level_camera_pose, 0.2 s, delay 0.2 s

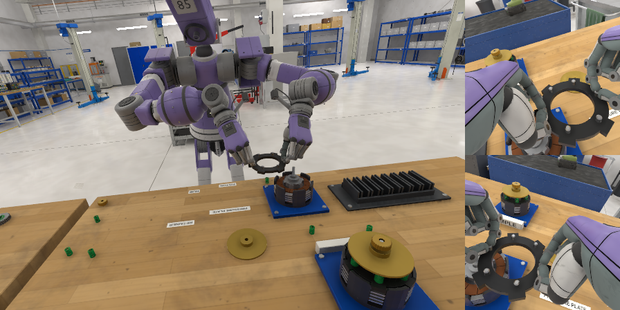R 32 299 583, 37 93 3, 6 0 -100, 0, tips 17 37 106, 19 53 108, 6 45 62, -10 43 55. L 120 300 587, -38 93 -2, -7 0 100, 0, tips 17 -37 106, 19 -53 109, 6 -45 63, -10 -43 56. Base. Camera 440, -4 41 91, 100 9 0
R508575396537593503506500400000t500500500i500500500m500500500r500500500 L530575397462593498493500600000t500500500i500500500m500500500r500500500 B500500500

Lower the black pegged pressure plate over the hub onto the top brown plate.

R525576397537593502506500400000t504517489i504484489r500499501 L547576398462593498493500600000t502485490i503516488m500500501r500501500
